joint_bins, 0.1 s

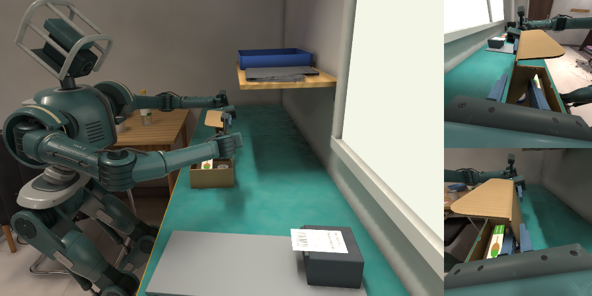R joints 82 21 -86 67 -25 52 -92, 542 78 164, -12 96 -25, 97 16 18, 9. L joints 57 65 -54 87 148 -64 93, 508 237 165, 19 -95 -26, -97 -15 -17, 44. Torso joints 253. Base. Camera 707 -949 539, -16 92 -36, 99 16 -4

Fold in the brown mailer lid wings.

128 128 128 128 128 128 128 0 129 126 128 128 126 129 129 64 128 128 128 128
